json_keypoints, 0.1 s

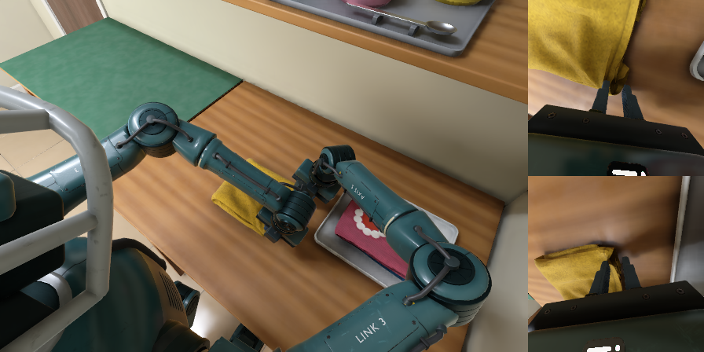R 524 -128 833, 4 30 -95, -12 -95 -30, 23. L 388 -104 833, 13 29 -95, -12 -95 -31, 23. Base. Camera 111 -240 1492, 51 30 -81, 49 -87 -1
{"right": {"points": [520.0, -163.1, 947.6, 526.9, -107.0, 839.5, 521.7, -148.0, 826.6]}, "left": {"points": [373.1, -138.9, 946.7, 385.9, -124.6, 826.3, 391.0, -83.6, 839.6]}, "base": [0.0, 0.0, 0.000]}

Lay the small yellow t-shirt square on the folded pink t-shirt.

{"right": {"points": [518.8, -166.1, 949.3, 525.6, -115.0, 838.8, 520.3, -156.5, 827.7]}, "left": {"points": [373.0, -141.9, 948.4, 384.9, -133.1, 827.4, 390.1, -91.5, 838.7]}}
